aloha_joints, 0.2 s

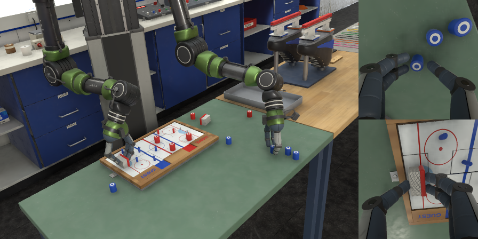R joints -37 -11 101 -37 -96 -83, 352 -93 52, -3 2 -100, -46 89 4, 21, tips 0 -21 145, 12 18 146, -12 17 147. L joints 32 6 79 30 -61 124, 487 429 25, -6 2 -100, 97 -25 -6, 30, tips 0 24 146, 12 -23 146, -12 -23 146. Torso joints 709. Base. Camera 1386 -126 693, -86 21 -46, 29 95 -10
[0.565, 0.105, 1.374, 0.522, -1.070, 2.159, 0.24, 0.000, 0.024, 0.146, 0.012, -0.023, 0.146, -0.012, -0.023, 0.146, -0.644, -0.195, 1.765, -0.654, -1.684, -1.448, 0.17, 0.000, -0.021, 0.145, 0.012, 0.018, 0.146, -0.012, 0.017, 0.147, 0.709, 0.000, 0.000, 0.000]

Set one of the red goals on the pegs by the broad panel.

[0.563, 0.108, 1.366, 0.523, -1.064, 2.158, 0.16, 0.000, 0.018, 0.146, 0.012, -0.020, 0.147, -0.012, -0.018, 0.146, -0.643, -0.195, 1.762, -0.654, -1.680, -1.446, 0.16, 0.000, -0.022, 0.145, 0.012, 0.019, 0.146, -0.012, 0.018, 0.147, 0.709, 0.000, 0.000, 0.000]
